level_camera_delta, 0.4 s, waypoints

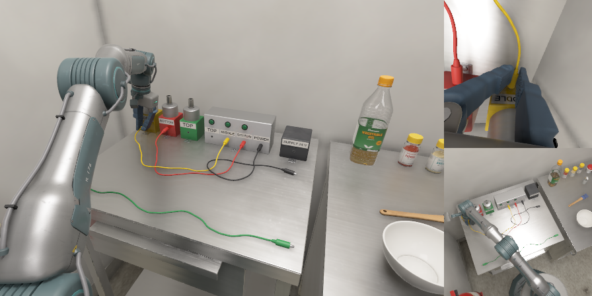R -310 444 923, -18 98 8, -92 -19 35, 10. Base. Camera 481, 0 50 86, 100 0 0

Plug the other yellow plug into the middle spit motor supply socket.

R502500508502500500491 B500500500
